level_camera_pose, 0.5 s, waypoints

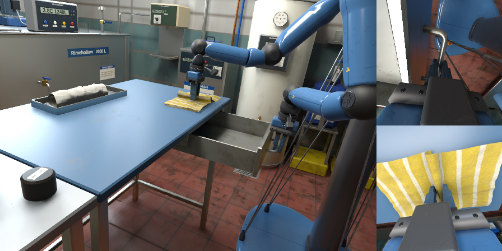R 59 313 1165, 0 100 0, 41 0 91, 20. L 402 426 919, -5 100 3, 90 5 -43, 12. Base. Camera 1194, 4 37 93, 100 -10 0
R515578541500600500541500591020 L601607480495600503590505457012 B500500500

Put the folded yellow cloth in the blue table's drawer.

R515578541500600500541500591000 L601607480496600502590505457000
